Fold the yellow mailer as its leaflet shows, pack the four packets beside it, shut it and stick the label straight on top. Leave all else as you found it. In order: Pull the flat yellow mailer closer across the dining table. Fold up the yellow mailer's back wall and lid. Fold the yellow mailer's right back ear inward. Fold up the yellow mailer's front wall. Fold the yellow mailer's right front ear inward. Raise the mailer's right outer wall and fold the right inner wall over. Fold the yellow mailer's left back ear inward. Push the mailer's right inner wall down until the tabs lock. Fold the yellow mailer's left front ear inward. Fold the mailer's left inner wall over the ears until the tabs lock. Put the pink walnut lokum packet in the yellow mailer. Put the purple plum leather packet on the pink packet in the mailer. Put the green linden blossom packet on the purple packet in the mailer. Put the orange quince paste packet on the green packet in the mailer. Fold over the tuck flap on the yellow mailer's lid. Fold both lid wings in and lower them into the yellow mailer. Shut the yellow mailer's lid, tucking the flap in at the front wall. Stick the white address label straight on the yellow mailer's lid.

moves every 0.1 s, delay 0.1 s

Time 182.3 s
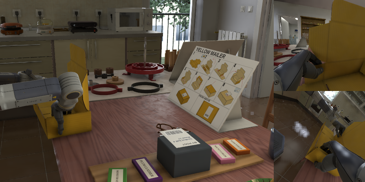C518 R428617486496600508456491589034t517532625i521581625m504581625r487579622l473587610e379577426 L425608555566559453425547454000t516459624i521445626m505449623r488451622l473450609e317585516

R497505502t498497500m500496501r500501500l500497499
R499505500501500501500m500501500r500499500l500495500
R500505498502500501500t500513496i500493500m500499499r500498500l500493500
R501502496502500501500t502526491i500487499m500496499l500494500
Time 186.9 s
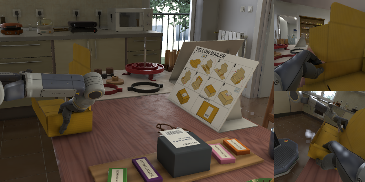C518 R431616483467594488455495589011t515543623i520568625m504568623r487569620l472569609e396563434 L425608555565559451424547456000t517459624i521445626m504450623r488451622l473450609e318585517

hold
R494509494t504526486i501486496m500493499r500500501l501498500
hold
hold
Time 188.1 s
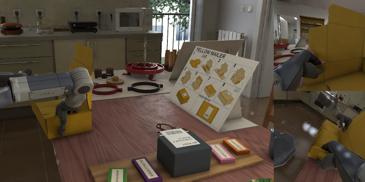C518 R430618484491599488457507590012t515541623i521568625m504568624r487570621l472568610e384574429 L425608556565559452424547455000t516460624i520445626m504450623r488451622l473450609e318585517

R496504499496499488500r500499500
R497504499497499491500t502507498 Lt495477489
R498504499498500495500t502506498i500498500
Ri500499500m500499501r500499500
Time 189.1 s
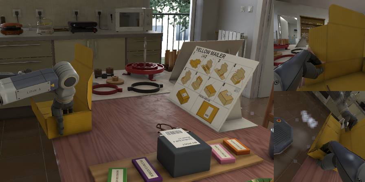C518 R430618484507599487457515589011t515541623i520567625m504568624r487568621l473566609e380577427 L425608556565559452424547455000t516460624i520445626m504450623r488451622l473450609e318585517

R500503494508500504500m501493498l500499500
R500501495510500505500i500488496m501493498r501496499 L499501501
R500500495510500505500t504521489m501492498 L499501501
R501499494508501504500 L498501502
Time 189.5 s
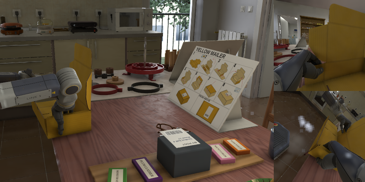C518 R430618483500600501456499590004t516547621i520566624m505567624r488567621l472567609e379578425 L425608556565559452424547455000t516460624i520445626m504450623r488451622l473450609e318585517

R501499493505501503500 L498501503
R501499493503501502500t503519491i500486496m500491497r500495499l501497500 L498501504
R501498492502501501500 L497501505
R502498491
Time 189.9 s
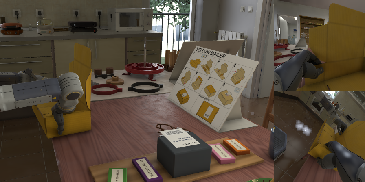C518 R430618482497600506455493589004t515548621i521566625m504567624r488567622l473569609e379578424 L425608556564559451424547456000t516460624i520445626m504450623r488451622l473450609e318585517

R502499491501502501500
R502499492i499484495m500489496 Lt494476489m501506497
Rt503521488i499486495m500492497l500498500 L497501508
R502500493
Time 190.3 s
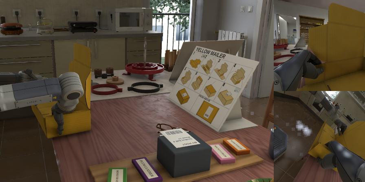C518 R430617481497600506455494589004t515548621i520567625m504567625r487568622l472569609e379578424 L425608556564559451423547456000t517460624i521445626m504450624r488451622l473450609e318585517

R502500493502503501500
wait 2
R502500495500503504500
R502501496497502506500
R501502498495502509500 L497501507
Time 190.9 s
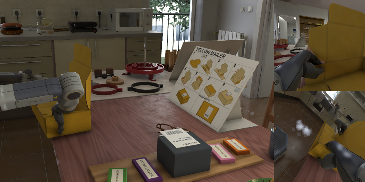C518 R430617481495600504455494589004t515549621i520567625m504567625r487568622l472570609e381576425 L425608555564559451423547456000t517460624i521445626m504450624r488451622l473450609e318585517

R500503500493502511500
R499504500493502511500 L497501506
R499505500493502511500 L498501505
R499507500494502510500t504522488m500492498r500497499l498498500 L498501504
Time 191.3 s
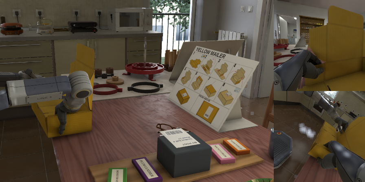C518 R430617482484599496455496589004t515548621i520566625m504567624r487567621l474568609e387572428 L425608556564559451424547456000t517460624i520445626m504450624r488451622l473450609e318585517

R498508501494502510500
R498508500495502509500 L499501504
R498508500496502508500t505524486i501488496m501494498r501499500l498498500
R498507499496502507500
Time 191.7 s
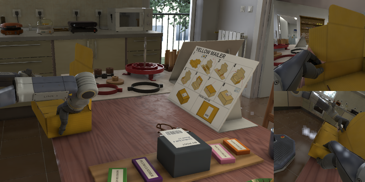C518 R430618482477597493455496589004t515547622i520565624m503566624r487566620l473567609e390569430 L425608556565559452424547455000t516459624i520445626m504450624r488451622l473450609e318585517

Lt493476488m501506496
hold
hold
R496506499498502501500
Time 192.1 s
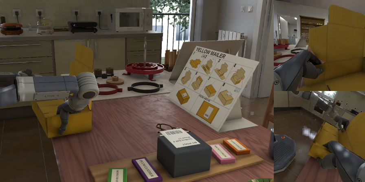C518 R430618483477597492455496589004t515547622i521565625m504566624r488566620l473567609e390569430 L425608556565559452424547455000t516459624i520445626m505450624r488451622l473450609e318585517

R495505498499503495500
R495502498500502490500
R495498497502502487500
R496497498502501489500
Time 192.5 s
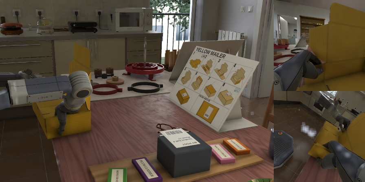C518 R430618483491599495456501590004t516548621i521566625m504567624r488568621l472567610e382576426 L425608556565559451424547455000t516459624i520445626m505449624r488451622l473450609e318585517

R497498499501501492500t503521489i499486496
R498499500t503519490i499487496m500493498
R498500502500500498500t502514494i499491498m500495499r500498500
R497500504t501505498i500497500m500498500r500499500l500499500
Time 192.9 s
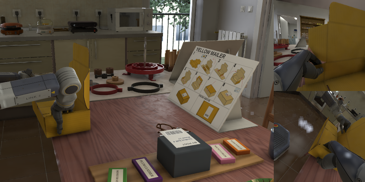C518 R429617483501600497457503590004t515548621i521567625m504567625r488568621l471567610e379578425 L425608556565559452424547455000t516459624i520445626m505449624r488451622l473450609e318585517

R497499504t500500499i501501500m500501500r500501500l500501500
R498490502t500499500i501502500m500502500r500503500l500503500
R500479500t500502499i500500499m500500499r500501500l500501500 Lt494477489i499523488
R501470500t500501499i500501500m500501500r500501500l500501500
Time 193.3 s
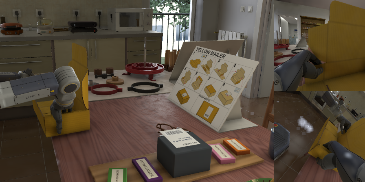C518 R428615484502600497457504590009t515545622i522568625m504569625r488570622l471569610e379578426 L425608557565559452424547455000t515459624i520445626m505449624r488451622l473450609e318585517

R503464502t500498499i500503500m500504500r500504500l500504500
R504462508t500481501i500509500m500509500r500506500l501507500 Li499522489
R504465514t500480502i500506500m500505500r500502500l501503500
R501478523500500501500t500479502i500507500m500507500r500504500l501505499
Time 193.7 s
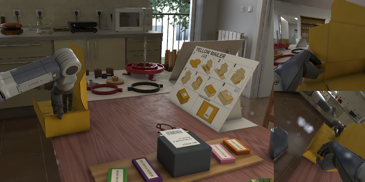C518 R430600486502600497457504590023t515537622i522574625m504575625r488574622l472574610e385574429 L425608557565559452424547455000t515459624i521445626m505448624r488451622l473450609e318585517

R498490529501501501500m500503500
R495498531502501501500t500491501l500505500
R495502530t500492501i499503501m500502501r500504500l500506500
R496506524i499501501m500501501
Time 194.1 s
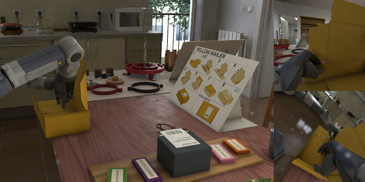C518 R429596499500600498458502591044t515520624i522579625m504579625r488577622l472578609e387570435 L425608557565559452424547455000t515459623i521445626m505448624r488451622l473450609e318585517

R497509517501500500500t500494500i500502500m500502500r500504500l500504500
R497513510t500496500i500502500m500502500r500504500l500504500
R498517505t500496500m500503500 Lt495478490i498523489m500509495
R498519502501500500500t500495500i500504500m500504500r500504500l501502500
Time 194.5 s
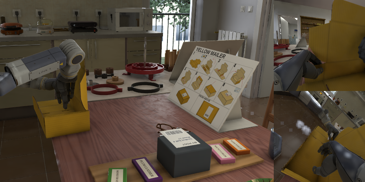C518 R428600506500600499457501590053t515513624i521581626m504581625r488581622l472584609e387570437 L425608557565559452424547455000t515459624i521445626m505448624r488451622l473450609e318585517

R499520501l500503500
R499520500t500495500i500505500m500505500r500505500l501502500 Li497521489m500508495
R499521500i500503500l500504500 Lt496483493i497516493m500506497
R499520500t500495500i500505500m500505500r500505500l500502500 Lt498494498i499506498m500502499
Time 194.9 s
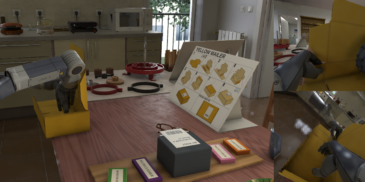C518 R428610507500600500457500591063t515508624i521586626m504586625r488586622l473587609e385571436 L425608557565559452424547455000t516459624i522445626m504449624r488451622l473450609e318585517

R499519500l500502500 Lt500501500i501499500m500499500r500499500l500499500
R499520500t500497500i500503500m500503500r500503500l500503499 Lt500502500i501498500m500498500r500497500l500497500
R499520499t500498500r500502500 Lt499500500i501501500m501500500r500499500l500499500
R499514499500500501500i500501500 Lt499501500i500500499m501499500r500498500l500498500
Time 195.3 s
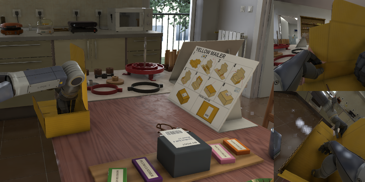C518 R428619507500600499457500590071t515504624i521590626m504590625r488590622l473591609e384572436 L425608557565559452424547455001t517461624i522442626m504447624r488449622l473448609e318585517

R500509498499500502500 L499500499500500501500t499505500i501497500m500496500r500496500l500496500
R501509499496498506500m500502501 L498500501497502505500t498512500i500489500m500488501r500485500l499488500
R501508499493497511500 L498499504494504509500t498507500i499496499m500494500r500493499l500494500
R501507498492497513500m499503501 L497499507492505512500t499509500i499492498m500491500r500490500l500491500
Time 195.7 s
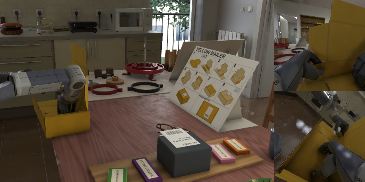C518 R428619508494600498456499590072t516502624i521590626m504588624r488591622l473592608e389566440 L424608557561560449421542455015t515467624i523436626m504440625r488441622l472441609e320585519

R500507498492497513500m499504502 L495499507491505515500t500503500i499499499m500496500r500495500l500492500
R499506497493497510500 L494498507491505516500t500506501i499495500m500493501r500491500l500489500
R497506497494498507500m499505502 L494498507492506515500m500495501l500492500
R496507497495498504500 L495499506493505513500t500506500i499496500m500494500r500493500l500493500
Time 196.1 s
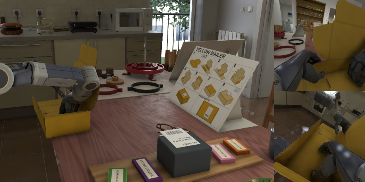C518 R429619508478597491453498588072t515503624i521590626m504589625r488591621l473592608e398554447 L421608560543564437411518458027t515474624i521430625m504433625r488433622l473431609e326583526

R495507496m500506502 L496499504495503510500r500496500
L497499502498502505500i500498500
Rm500507502
Rr499500501 L500499500500500500500i500501500
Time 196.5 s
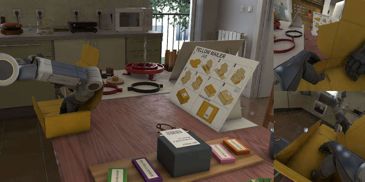C518 R429619508476597490452497588072t515503624i521590626m504589625r488591621l473592608e399553447 L420608561532565431408504461036t515478624i521426626m504428625r488428622l473426609e328581529

Rm500508502
L498500500500501500500t500499500i500503499m500501500r500501500l500501500
Rm500508501 L487501500499504502500t501496500r500505500l500505500
Rm500509501 L477502499499505503500t501492499i500505499m500502500
L475502489499498502500t501488498i500508499m500503499
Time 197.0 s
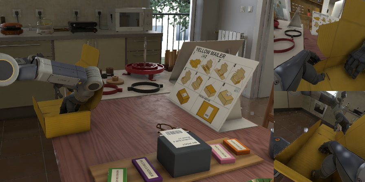C518 R429619508476597490452497588072t515503624i521590626m504589625r488591622l473592608e399553447 L416608561528565429407502464035t515476624i521424625m504429625r488430622l473428609e327581530

L479501478499490501500m500502499
Rm499509501 L489500473500486500500t499506501i500504500m500499500r500496500l500496500
L498500473500484500500r500496500l500496500
L504500474500484500500
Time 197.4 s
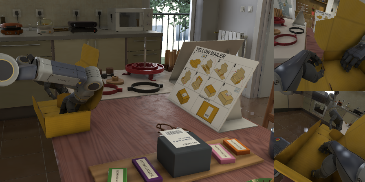C518 R429619508476597490452497588073t515503624i521590626m504591626r487591622l473592608e399553447 L409609552538565434413501450026t515471623i521430625m504430625r487431622l473429609e314586515

L507500475499484500500
Rm500508500 L509500476499484500500
L510500477500484500500
Rr500500501 L513500480500484500500
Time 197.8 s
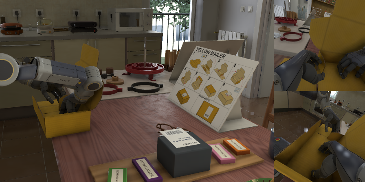C518 R429619508476597490452497588074t515503624i521590626m504593626r487591621l473592608e399553447 L413609542553565445428500430033t515477624i521429625m504429625r487428622l473427609e302586507

L517500482500485499500
Rm499501500r500500501 L523500484500485499500i500499500
Rm499499500 L524500487500487500500
Rm499498500r500501501 L506497497500496500500
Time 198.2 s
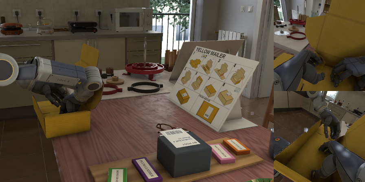C518 R429619508476597490452497588076t515503624i521590626m504597625r487591621l473592608e398553447 L422609535564565459446501416033t515477624i521430625m504429625r487428622l473426609e301586508

Rm500496500 L485495507499506500500t500502500i499497500m500498500r500498500l500498500
Rm500495500r500501501 L475492514499512500500i499496500
Rm500494500 L475488517500515500500t500504500i500494500m500497500r500497500l500496500
Rm500495500 L475484519500516500500
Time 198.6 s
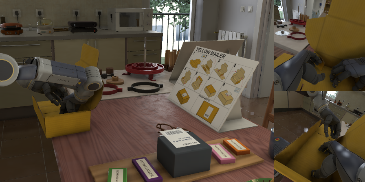C518 R429619508476597490452497588075t515503624i521590626m504595625r488591621l473592608e398553447 L416606538560565453438500422037t514479624i520427625m504427625r487427622l473425609e300585506

Rm500495500r500502501 L473480519500516499500t501503500m500497500r500497500l500497500
L471477519500516499500
Rm500496500 L473477517501515500500i500501500
L483486510501509500500t500501500i500501500
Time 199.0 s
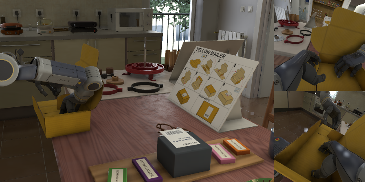C518 R429619508476597490452497588073t515503624i521590626m504591625r488591621l473592608e398553447 L404597546548564440421501438043t515482624i521423625m504424625r487424622l473422609e306586508

L494495503
Rm500498501 L499500500
Rr499503501
L498500500500500501500t500502500i500498500m500498500r500498500l500498500
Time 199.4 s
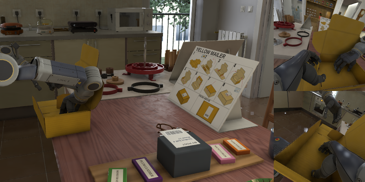C518 R429619508476597490452497588073t515503624i521590626m504590625r488590622l473592608e398553447 L401595547545565438418501442043t515482624i521424625m504424625r487424622l473421609e307586509

L489499497503502503500
Rm500499500 L477497494507504504500t500503500i500497500m500497500r500497500l500497500
L465496492512505506500
L458495491514506507500t500503500i500497500m500497500r500497500l500497500
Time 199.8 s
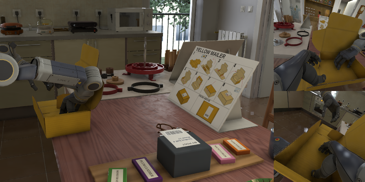C518 R429619508476597490452497588073t515503624i521590626m504590625r488590622l473592608e398553447 L393594546539571442416502446048t515485624i521422625m504421625r487421622l473419609e304586505

Rr499504500 L457496490515508506500i500498500m500498500r500498500
Rm499500500 L461500491515508505500t500502500i500498500m500498500r500498500
L470510495514508503500
Rm500500501 L481521498512508501500
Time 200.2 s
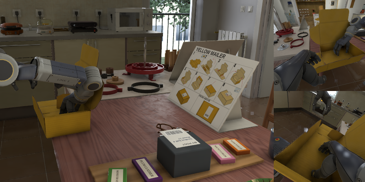C518 R429619508476597490452497588073t515503624i521590626m504590625r487591621l473592608e398553447 L375595543528586456411506456053t515487624i521419625m504419625r487419622l473417609e296584497

L492534501509506501500
Rr500504501 L500543503506503503500
L508540506503499506500
L514530510501495508500
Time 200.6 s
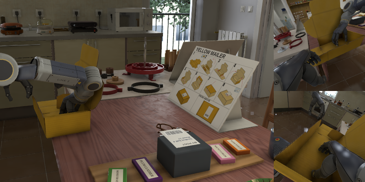C518 R429619508476597490452497588073t515503624i521590626m504590625r487591621l473592608e399553447 L372610544521591465407507463053t515487624i521419625m504419625r487418622l473417609e292582495

L524515512500495507500
L532504509500497504500
L534500500
L532499490
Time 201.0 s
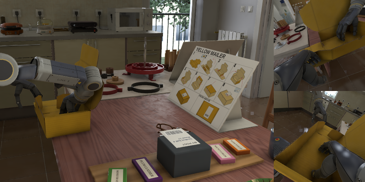C518 R429619508476597490452497588073t515503624i521590626m504590625r488591622l473592608e399553447 L384616548515593466409500458053t515487624i521420625m504419625r487418622l473417609e299585503

L527497480
L522495471
Rm500501500 L514492466i501499500
L506490465
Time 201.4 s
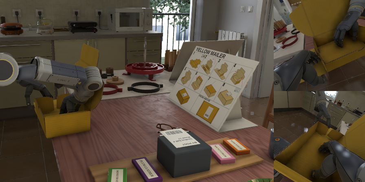C518 R429619508476597490452497588073t515503624i521590626m504590625r488591622l473592608e399553447 L395615538515593466409500458053t515487624i520419625m504419625r487418622l473417609e299585505

L497492469i501499500
L492495478
L498500498
L506504519
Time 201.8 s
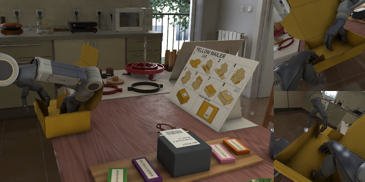C518 R429619508476597490452497588073t515503624i521590626m504591625r488592622l473592608e398553447 L394612527516593467409500458054t515487624i521418625m504419625r487418622l473417609e294584503

L504504532
Rr499503501 L496502537
L489498537501502498500i500501500
L484494534502505497500
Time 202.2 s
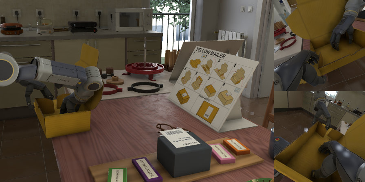C518 R429619508476597490452497588073t515503624i521590626m504591625r488592622l473592608e398553447 L394613541516593466409500458054t515487624i521418625m504419625r487418622l473417609e301586505

L483493528504508495500
L486492521506510493500
L491495511504507495500
hold
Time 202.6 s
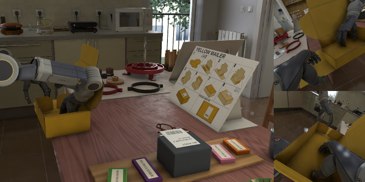C518 R429619508476597490452497588073t515503624i521590626m504591625r488592622l473592608e398553447 L388610552520593470405511470054t515487624i521418625m504419625r487418622l473417609e304586506

L500500500
hold
L500500500
Rr498503500
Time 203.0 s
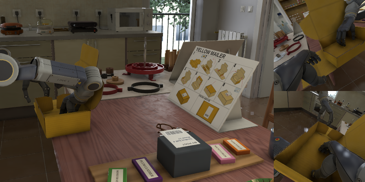C518 R429619508476597490452497588073t515503624i521590626m504591625r488592622l473592608e398553447 L388610552520593470405511471054t515487624i521418625m504419625r487418622l473417609e304586506

L500501500
Rm499500501 L500501500500500501500
L500501500
Rm500500501r499503501
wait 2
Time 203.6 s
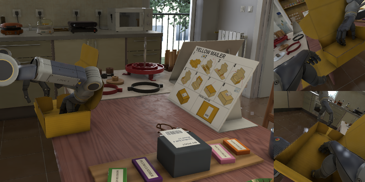C518 R429619508476597490452497588073t515503624i521590626m504591625r487591621l473592608e399553447 L388611553519594470405510471054t515487624i521418625m504419625r487418622l473417609e304586506

L498498500502502498500t500497500i500502500r500501500l500501500
L495495501505505495500t500492500i499504500m500502500r500503500l500503500
L491493501508507492500t500497500i500501500m500501500
L489492502509509490500t500492499i500504500m500503500r500503500l500503500
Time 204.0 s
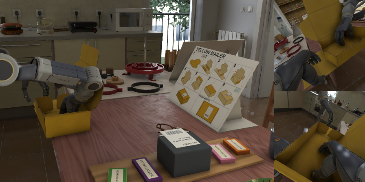C518 R429619508476597490452497588073t515503624i521590626m504590625r487591621l473592608e398553447 L386609553524594476404518478047t515482624i521421625m504420625r487421622l473419609e302586504

Rm500501501 L489492503509509489500t500499500i500501500m500500501
L489493503509509488500t500494500i500504500m500501500r500503500l500502500
L490495503508509488500t500502501i500502500m500503500r500502500
Rm501501501 L491497504507508489500t500498500i500502500m500502500r500503500l499502500
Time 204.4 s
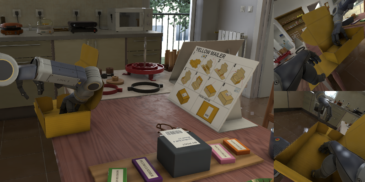C518 R429619508476597490452497588073t515503624i521590626m504591625r487591622l473592608e399553447 L382606555538591484407537495041t515479624i521424625m504421625r487423622l473421609e300585501

L492501506506507489500t500493499i500505500m500504500
L494506508505507488500t500499500i500501500m500501500r500502500l500503500
L495511510505508488500t500497500i500502500m500502500l500502500
L496513512505507487500t500504501m500503500r500502500l500502500
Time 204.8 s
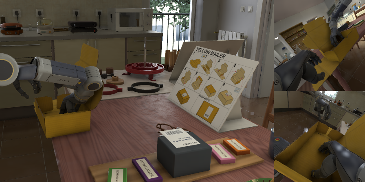C518 R429619508476597490452497588073t515503624i521590626m505591626r487591622l473592608e399553447 L380608558552585486416553509036t515476624i521426625m504424625r487426622l473424609e302585501

L496513512504506488500i500501500
Rr500503501 L497511510503505490500
Rm499500500 L499507505501503494500t500501500m500501500
hold
